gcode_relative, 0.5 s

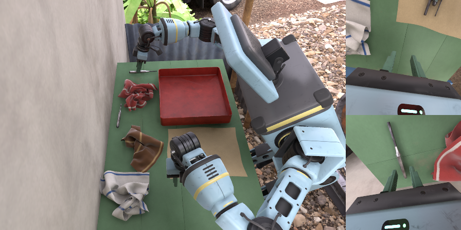R 636 -485 35, 27 1 -96, -1 100 1, 33. L 459 248 102, 0 -1 -100, -100 1 0, 40. Base. Camera 522 737 974, -4 -68 -73, -100 6 0

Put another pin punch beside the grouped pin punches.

T1 G91 G1 X0.7 Y-0.7 Z-7.6 A-0.1 B-0.2 C0.0 S33.0
